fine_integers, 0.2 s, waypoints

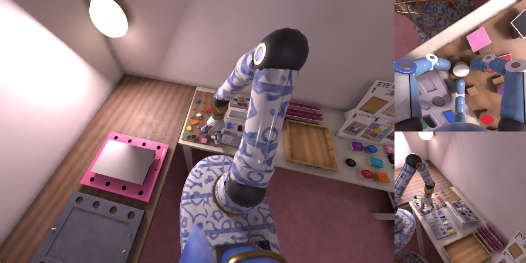R 352 26 12, -27 9 -96, 94 23 -24, 36, tips 0 -26 132, 23 13 132, -23 13 132. Base. Camera 6 145 720, 49 -4 -87, -9 -100 0
35228,2584,1201,-17973,-22412,1453,3638,0,-2606,13207,2303,1289,13227,-2282,1272,13224,0,0,0

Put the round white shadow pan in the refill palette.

35183,2615,1129,-18015,-22380,1472,1968,0,-1866,13218,1555,908,13228,-1545,889,13215,11,3,14
